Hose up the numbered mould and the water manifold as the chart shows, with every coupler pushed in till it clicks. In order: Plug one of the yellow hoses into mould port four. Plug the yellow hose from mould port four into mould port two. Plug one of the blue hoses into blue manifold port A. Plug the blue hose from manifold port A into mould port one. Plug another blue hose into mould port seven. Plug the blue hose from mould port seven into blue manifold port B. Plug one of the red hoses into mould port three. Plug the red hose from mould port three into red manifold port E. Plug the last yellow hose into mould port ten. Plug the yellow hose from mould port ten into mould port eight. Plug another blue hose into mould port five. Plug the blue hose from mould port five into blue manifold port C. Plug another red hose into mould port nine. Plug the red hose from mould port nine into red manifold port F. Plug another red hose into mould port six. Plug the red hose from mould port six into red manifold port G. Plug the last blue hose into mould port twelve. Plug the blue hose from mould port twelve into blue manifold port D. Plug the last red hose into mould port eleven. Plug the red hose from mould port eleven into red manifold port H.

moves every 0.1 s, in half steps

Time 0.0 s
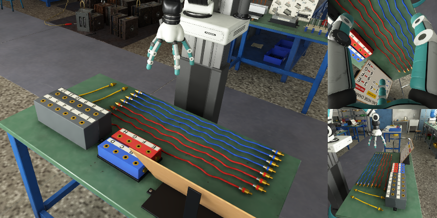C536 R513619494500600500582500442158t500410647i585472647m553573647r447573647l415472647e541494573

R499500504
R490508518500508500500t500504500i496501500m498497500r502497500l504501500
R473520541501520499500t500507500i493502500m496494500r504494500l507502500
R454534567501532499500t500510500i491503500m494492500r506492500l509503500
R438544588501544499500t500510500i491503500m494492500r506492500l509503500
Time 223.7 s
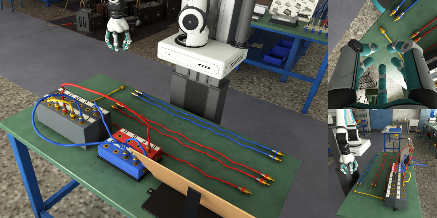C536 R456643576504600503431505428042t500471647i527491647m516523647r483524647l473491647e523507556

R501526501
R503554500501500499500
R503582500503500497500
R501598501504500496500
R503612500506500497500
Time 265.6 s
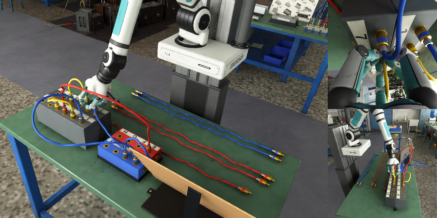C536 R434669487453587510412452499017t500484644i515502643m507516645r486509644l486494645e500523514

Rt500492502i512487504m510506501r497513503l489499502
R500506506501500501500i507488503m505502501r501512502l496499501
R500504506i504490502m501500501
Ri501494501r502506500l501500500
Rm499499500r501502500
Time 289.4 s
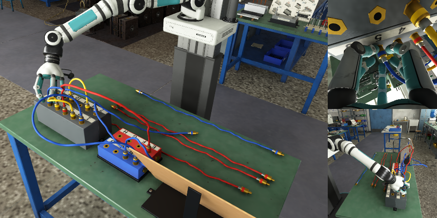C536 R391669493498577436494436423035t500475648i523492647m515521647r485520647l476493647e473590588

Rm501502500
hold
R501496501t500498500i501500500m501502500r499501500l499500500
R503474503t500494500i504499500m503505500r497504500l495498500
R503450509501500499500t500494499
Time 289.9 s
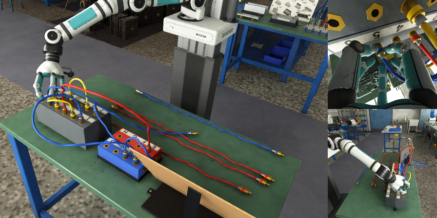C536 R392666494499577436494436423040t500472647i525492647m517523647r485521647l475492647e473588588

R504444535503500497500t500497499m503505500
R509456567503500494500t500500499
R524470582503500494500
R541486585504500496500t500501500m499499500
R554492590506500494500i501500500m498497500
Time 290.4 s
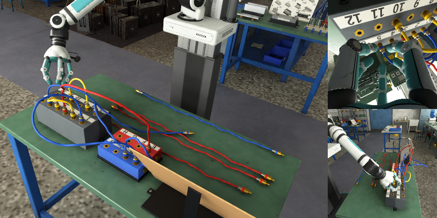C536 R398657512501579438491438422045t500471646i527491647m519527647r483523647l472491647e475563595

R565496599507498493500
R575498606506498492500
R579498610506498492500
R586500603509502489500
R602506582513508485500
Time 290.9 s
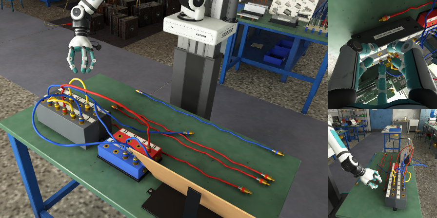C536 R419656540506582443485444418043t500471646i528491647m517524647r483523647l472491647e483540607

R617514543519514482500m500499500
R626524489526524475500
R631530448530532474500
R631532431533534476500
R630530433531536481500
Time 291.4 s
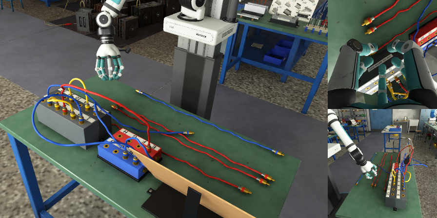C536 R453663532512592462454471416042t500471646i528491647m517523647r483523647l472491647e497530600

R625530434527538485500
R625530437524538488500
R624530438523538489500
R624528438521540490500
R627530435520542492500
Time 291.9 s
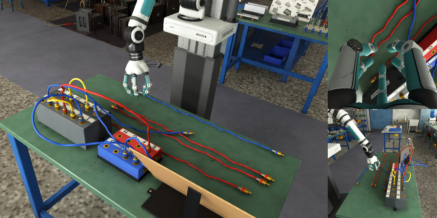C536 R487671515510597480424494435042t500471646i528491647m517523647r483523647l472491647e512531584

R628532434519542490500
R628530434517542492500
R630530435517544495500
R630530435517544495500
R627532435518544493500
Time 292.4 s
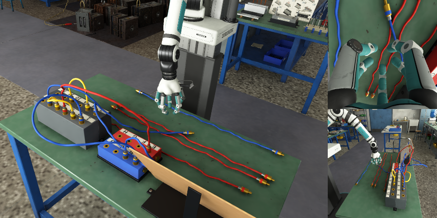C536 R522679497510599493405508470042t500471646i528491647m517523647r483523647l472491647e529540569

R620534439517542495500
R607536446514538495500
R573544466510526496500
R537546484506514497500
R511530495
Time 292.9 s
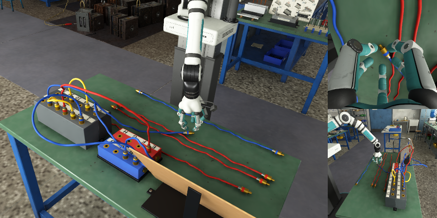C536 R543690487512599502401512495042t500471646i528491647m517523647r483523647l472491647e541555557

hold
R499500501
hold
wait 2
R497500503
R496500504
